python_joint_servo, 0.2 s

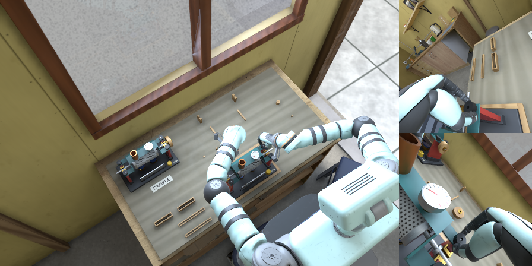R joints 42 46 -63 113 47 -84 92, 441 -130 150, 0 0 -100, 99 14 0, 8, tips 13 25 104, 13 53 105, 6 37 53. L joints 73 14 -82 55 137 -141 -119, 442 88 149, 0 0 -100, 63 -77 0, 9, tips 11 -24 104, 13 -53 105, 6 -37 53. Torso joints 385. Base. Camera 50 435 1609, 37 -22 -90, -56 -83 -3
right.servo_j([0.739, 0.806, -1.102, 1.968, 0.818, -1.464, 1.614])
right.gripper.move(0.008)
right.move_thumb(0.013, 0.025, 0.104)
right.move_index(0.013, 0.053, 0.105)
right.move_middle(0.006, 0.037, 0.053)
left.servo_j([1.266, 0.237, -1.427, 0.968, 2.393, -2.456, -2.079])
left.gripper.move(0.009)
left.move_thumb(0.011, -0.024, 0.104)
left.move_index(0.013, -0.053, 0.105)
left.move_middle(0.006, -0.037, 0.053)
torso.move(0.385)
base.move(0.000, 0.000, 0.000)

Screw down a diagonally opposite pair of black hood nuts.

right.servo_j([0.740, 0.806, -1.103, 1.968, 0.818, -1.468, 1.612])
right.gripper.move(0.000)
right.move_thumb(0.014, 0.027, 0.103)
right.move_index(0.013, 0.051, 0.104)
right.move_middle(0.006, 0.037, 0.054)
left.servo_j([1.269, 0.240, -1.428, 0.970, 2.399, -2.459, -2.077])
left.gripper.move(0.000)
left.move_thumb(0.012, -0.029, 0.103)
left.move_index(0.014, -0.046, 0.103)
left.move_middle(0.006, -0.038, 0.053)
